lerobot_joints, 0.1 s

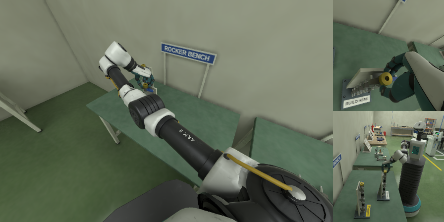R joints 78 -15 29 -43 -110 95, 651 -184 334, 4 0 -100, -6 -100 0, 30, tips 16 24 124, 24 70 125, 6 69 125, -10 43 56, -22 42 51. Torso joints 340. Base. Head -26 44. Camera 87 -39 702, 62 -32 -72, -44 -90 2
{"j1.pos": 78.1, "j2.pos": -14.7, "j3.pos": 29.3, "j4.pos": -42.6, "j5.pos": -110.4, "j6.pos": 95.2, "grip.pos": 32, "thumb_x.pos": 16.0, "thumb_y.pos": 24.4, "thumb_z.pos": 123.9, "index_x.pos": 24.3, "index_y.pos": 70.4, "index_z.pos": 125.3, "middle_x.pos": 5.9, "middle_y.pos": 68.9, "middle_z.pos": 125.3, "ring_x.pos": -10.0, "ring_y.pos": 43.1, "ring_z.pos": 55.8, "little_x.pos": -21.7, "little_y.pos": 41.9, "little_z.pos": 50.8, "t1.pos": 340.4, "forward.pos": 0.0, "left.pos": 0.0, "turn_left.pos": 0.0, "pan.pos": -26.3, "tilt.pos": 43.7}

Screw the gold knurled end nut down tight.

{"j1.pos": 78.1, "j2.pos": -14.7, "j3.pos": 29.3, "j4.pos": -42.6, "j5.pos": -110.3, "j6.pos": 95.1, "grip.pos": 42, "thumb_x.pos": 15.2, "thumb_y.pos": 18.7, "thumb_z.pos": 123.9, "index_x.pos": 23.3, "index_y.pos": 75.4, "index_z.pos": 125.3, "middle_x.pos": 5.8, "middle_y.pos": 74.5, "middle_z.pos": 125.4, "ring_x.pos": -10.0, "ring_y.pos": 41.1, "ring_z.pos": 59.8, "little_x.pos": -21.7, "little_y.pos": 40.9, "little_z.pos": 53.8, "t1.pos": 340.4, "forward.pos": 0.0, "left.pos": 0.0, "turn_left.pos": 0.0, "pan.pos": -26.2, "tilt.pos": 43.7}
